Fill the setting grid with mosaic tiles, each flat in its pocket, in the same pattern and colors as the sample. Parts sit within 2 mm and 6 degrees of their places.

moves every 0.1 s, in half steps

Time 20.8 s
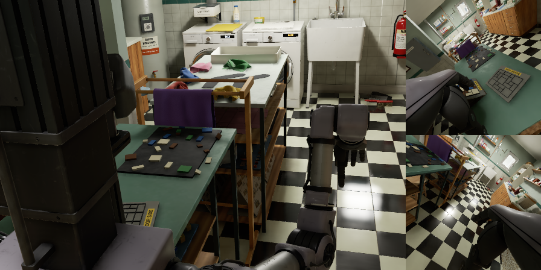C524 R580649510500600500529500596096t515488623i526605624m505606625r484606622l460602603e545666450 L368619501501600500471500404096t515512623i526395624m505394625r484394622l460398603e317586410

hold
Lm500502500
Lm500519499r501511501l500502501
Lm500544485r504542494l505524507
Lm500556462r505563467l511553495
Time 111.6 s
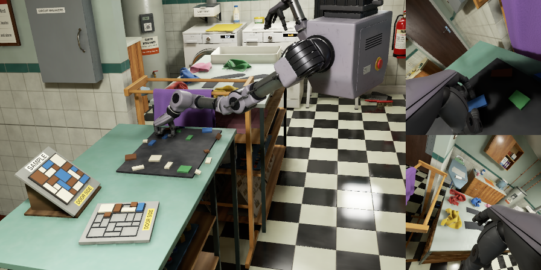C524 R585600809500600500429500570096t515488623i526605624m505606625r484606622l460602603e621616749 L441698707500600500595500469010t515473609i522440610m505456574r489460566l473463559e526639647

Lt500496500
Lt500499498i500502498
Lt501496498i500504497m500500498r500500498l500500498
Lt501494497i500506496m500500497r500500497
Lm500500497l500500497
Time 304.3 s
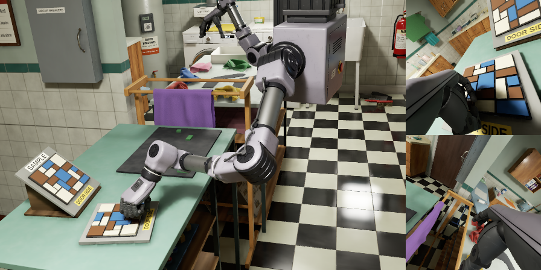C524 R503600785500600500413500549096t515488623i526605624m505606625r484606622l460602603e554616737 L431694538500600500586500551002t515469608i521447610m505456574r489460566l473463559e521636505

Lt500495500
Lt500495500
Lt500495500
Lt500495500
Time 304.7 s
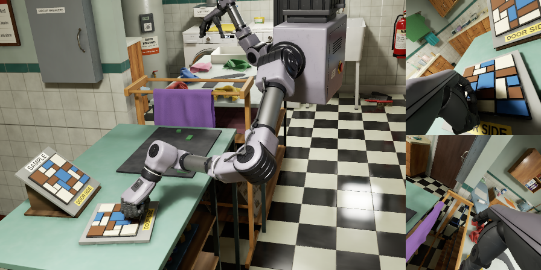C524 R503600785500600500413500549096t515488623i526605624m505606625r484606622l460602603e554616737 L431694538500600500586500551000t515463609i521450610m505456574r489460566l473463559e521636505

Lt500495500
Lt500495500
Lt501499499i500502499
Lt501498498i500504498m500500498r500500498l500500498
Lm500500497r500500497
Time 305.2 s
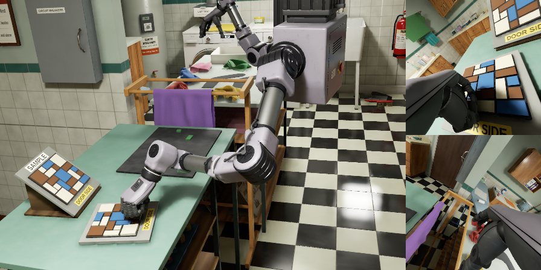C524 R503600785500600500413500549096t515488623i526605624m505606625r484606622l460602603e554616737 L431694538500600500586500551000t516460609i521450610m505456573r489460565l473463558e521636505

Lm500500497r500500497l500500498
Lm500500497r500500497l500499498
Lm500500497r500499498
Lr500499498l500499498
hold
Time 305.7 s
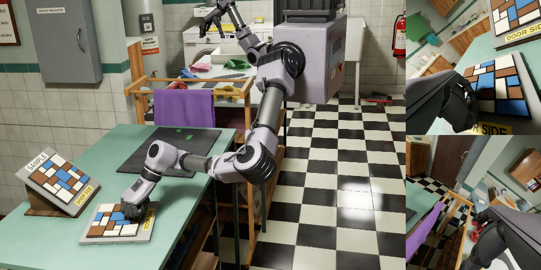C524 R503600785500600500413500549096t515488623i526605624m505606625r484606622l460602603e554616737 L431694538500600500586500551000t516460608i521450609m505456569r489459561l473462555e521636505

L500504500
L498510500t500498499i500502499
L498514498
L500510496
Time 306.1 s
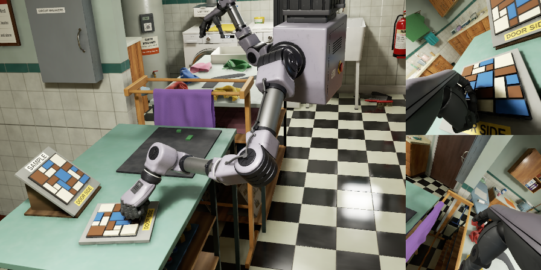C524 R503600785500600500413500549096t515488623i526605624m505606625r484606622l460602603e554616737 L430696538500600500586500551000t515460608i521450610m505456568r488459561l473461555e522638507

L500504492
L499500486t501496498i500503497
L499500486t501493497i499506496m500500498r500499498l500500499
Li499507496m500500497r500499497l500499498
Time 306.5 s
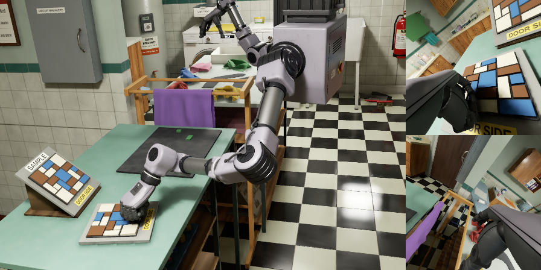C524 R503600785500600500413500549096t515488623i526605624m505606625r484606622l460602603e554616737 L430696536500600500586500551000t516461608i521451609m505456568r488459560l473461555e521635505

L500498496m500500497
L500488496m500500497r500499497l500499498
L500482496m500499498l500499498
L500482498m500499498
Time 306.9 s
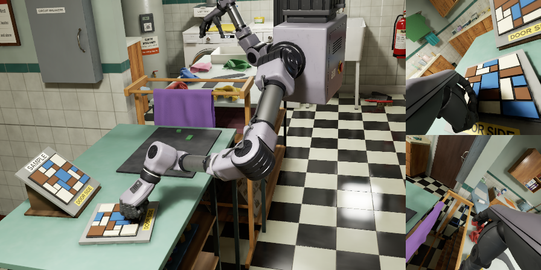C524 R503600785500600500413500549096t515488623i526605624m505606625r484606622l460602603e554616737 L430693536500600500586500551000t515460608i521452609m505456564r488457556l472460552e520631503

L500484500i500505496
L500486500t502493497
L500488500t501497499i500502499m500499498r500499499l500500499
Lt501499499i500501499m500500501r500500501l500500501
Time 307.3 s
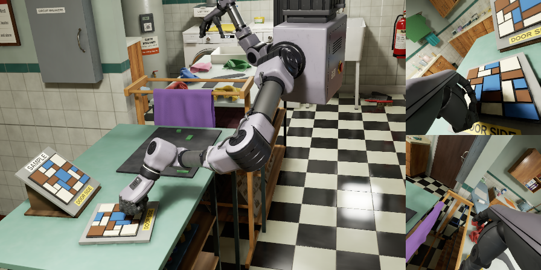C524 R503600785500600500413500549096t515488623i526605624m505606625r484606622l460602603e554616737 L430690536500600500586500551000t515460608i521451609m505455562r488457556l472460551e516623500

Li500501499m500501503r500501502l500501502
Li500501499m500501504r500502504l500501503
Lm500501503l500501502
Lm500500502
Lm500500502r500500501l500501501
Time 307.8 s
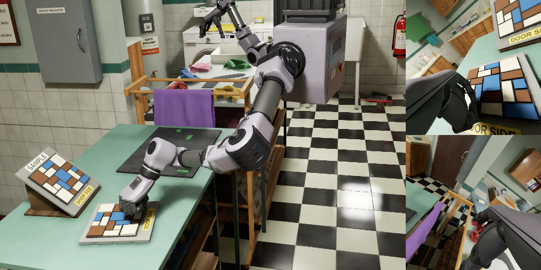C524 R503600785500600500413500549096t515488623i526605624m505606625r484606622l460602603e554616737 L430690536500600500586500551000t515460608i521450609m505456567r488459560l473461554e516622500

hold
hold
L502500498500492500500
L506502492500482500500
L507502488500472500500i500501499
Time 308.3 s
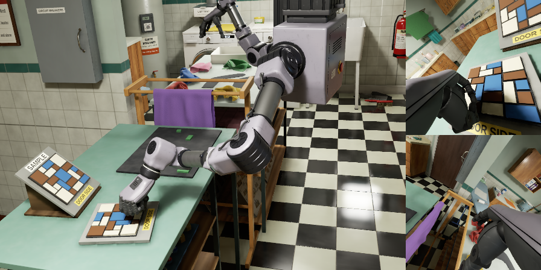C524 R503600785500600500413500549096t515488623i526605624m505606625r484606622l460602603e554616737 L431691535500600500583500556000t515460608i521450609m505456568r488458560l473462555e517625501

L507500486500466500500
L507500488500464500500
L509500486500464500500
L509498486500464500500
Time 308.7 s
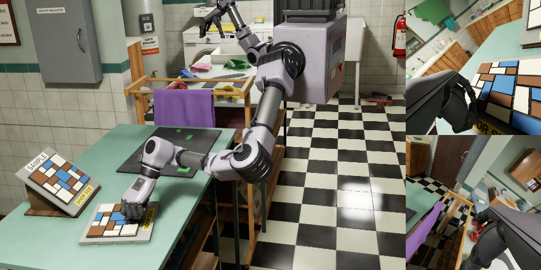C524 R503600785500600500413500549096t515488623i526605624m505606625r484606622l460602603e554616737 L432691532500600501565500576000t515460608i521450609m505456568r488458560l473462555e519635506

L509498486498464500500
L509500486498464500500
L509502486500464500500
L507504484500466500500
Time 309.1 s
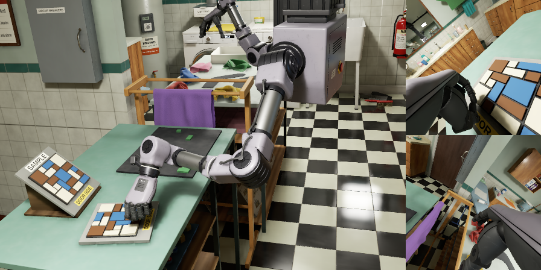C524 R503600785500600500413500549096t515488623i526605624m505606625r484606622l460602603e554616737 L434691529500600500543500590000t515460608i521450609m505456568r488458560l473462555e518642511

L509506484500464500500
L509508486500464500500
L507508486498466500500
L506508490498474498500
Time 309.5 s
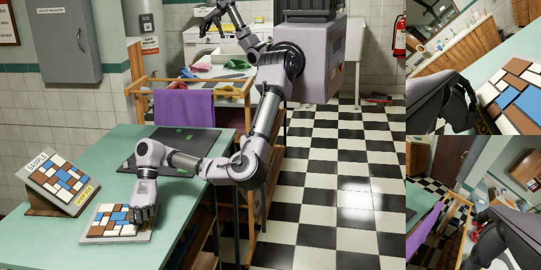C524 R503600785500600500413500549096t515488623i526605624m505606625r484606622l460602603e554616737 L436692526500600500518500598000t515460608i521450609m505456568r488458560l473462555e516647517

L506506492500480498500
L502506496
L500508498
hold
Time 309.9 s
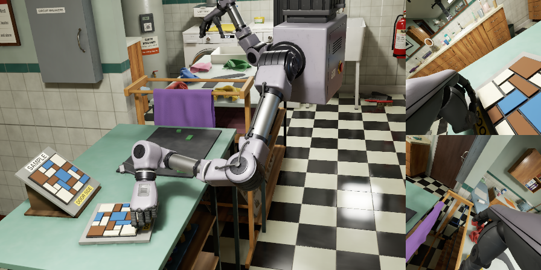C524 R503600785500600500413500549096t515488623i526605624m505606625r484606622l460602603e554616737 L437694525500600500509500600000t515460608i521450609m505456568r488458560l473462555e515649519

hold
L500500500
hold
Li500502499
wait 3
L502508500
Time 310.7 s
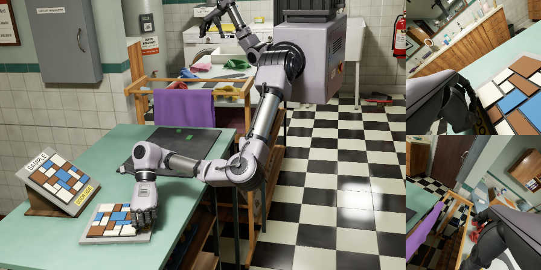C524 R503600785500600500413500549096t515488623i526605624m505606625r484606622l460602603e554616737 L437694525500600500509500600000t515460608i521450609m505456568r488458560l473462555e515649519

L500516500
L496512502
L492502500500498502500
L488500501
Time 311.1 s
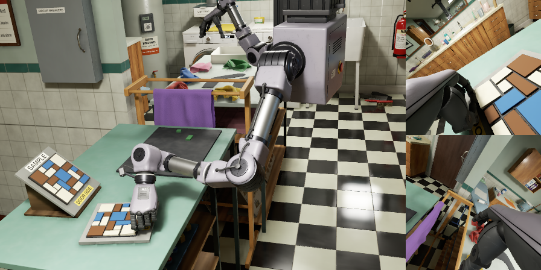C524 R503600785500600500413500549096t515488623i526605624m505606625r484606622l460602603e554616737 L436696525500600500509500600000t515460608i521450609m505456568r488458560l473462555e515651521

L488500501
hold
L498498498
L500490500
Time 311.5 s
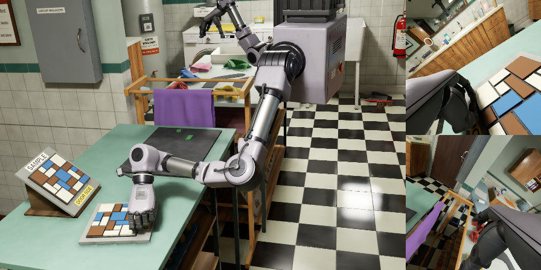C524 R503600785500600500413500549096t515488623i526605624m505606625r484606622l460602603e554616737 L434696525500600500509500600000t515460608i521450609m505456568r488458560l473462555e514652523

L500482500
L506478500
L512478499
L510484500
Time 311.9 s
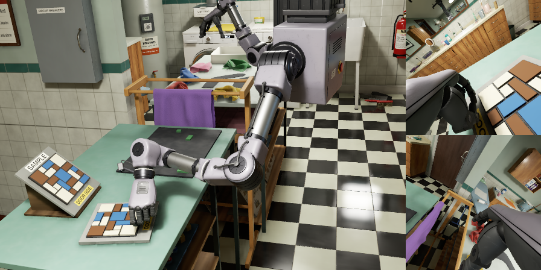C524 R503600785500600500413500549096t515488623i526605624m505606625r484606622l460602603e554616737 L436691525500600500509500600000t515460608i521450609m505456568r488458560l473462555e514648519

L506488500
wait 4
Li500501499
hold
hold
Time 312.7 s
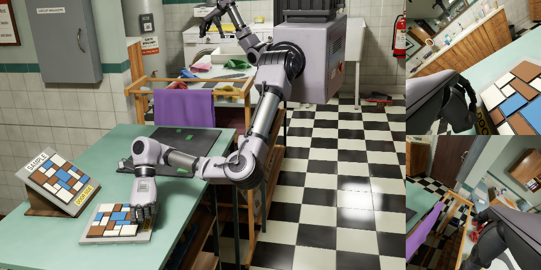C524 R503600785500600500413500549096t515488623i526605624m505606625r484606622l460602603e554616737 L436690525500600500509500600000t515460608i521450609m505456568r488458560l473462555e514647517

L486462497498502504500t500501501i500499501m500500501r500501501l500500501
L474422491498502506500t500511503i501487504m500501503r500501503l500500502
L467402485498502506500t500522505i502475505m500501505r500501505l500501504
L471410485498502506500t500525504i502471504m500500505r500501505l500501504
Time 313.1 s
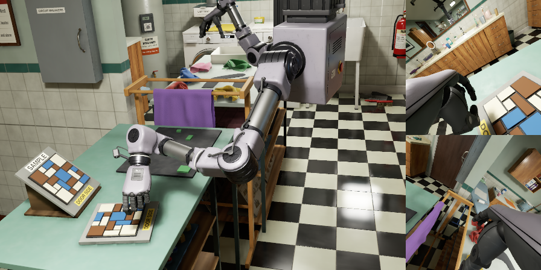C524 R503600785500600500413500549096t515488623i526605624m505606625r484606622l460602603e554616737 L432677523496600499510502600007t515470611i522438613m505457571r489460563l473462557e509636511

L479438487
L487466487500500498500t500510500
L495492488502500496500t500503500i500498500
L499506488502498494500
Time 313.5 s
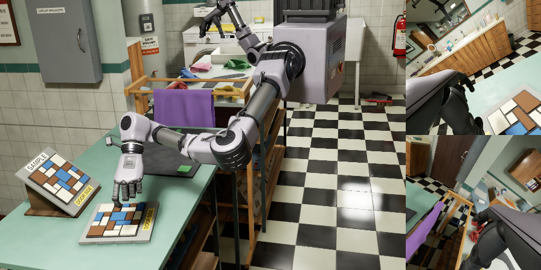C524 R503600785500600500413500549096t515488623i526605624m505606625r484606622l460602603e554616737 L429668521496600499510502599036t515488613i524419614m505456574r489460566l473463559e506624506

L501508488502498494500
L500502492502500496500
L498494490
L498490494500498498500
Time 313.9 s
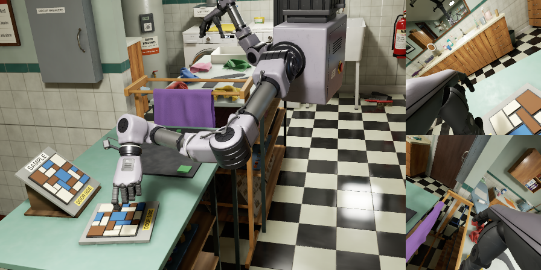C524 R503600785500600500413500549096t515488623i526605624m505606625r484606622l460602603e554616737 L429669518499600500509500600035t515488613i524419614m505456574r489460566l473463559e505622505

hold
hold
hold
hold
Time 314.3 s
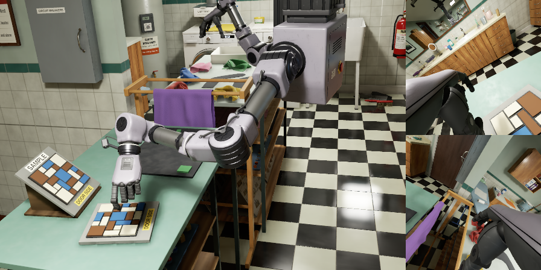C524 R503600785500600500413500549096t515488623i526605624m505606625r484606622l460602603e554616737 L428668518500600500508500600035t515488613i524419614m505456574r489460566l473463559e505622506

hold
hold
hold
hold
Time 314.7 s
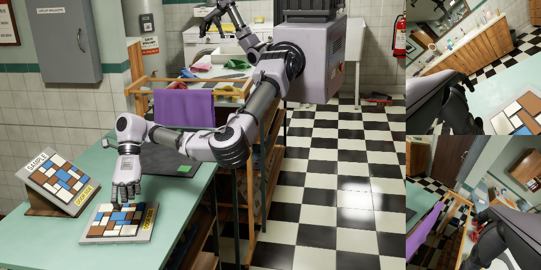C524 R503600785500600500413500549096t515488623i526605624m505606625r484606622l460602603e554616737 L428668518500600499509501600035t515488613i524419614m505456574r489460566l473463559e505623506

hold
hold
hold
hold
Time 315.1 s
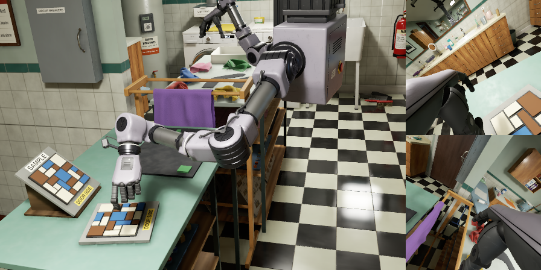C524 R503600785500600500413500549096t515488623i526605624m505606625r484606622l460602603e554616737 L428668518500600500509501600035t515488613i524419614m505456574r489460566l473463559e505623506

done
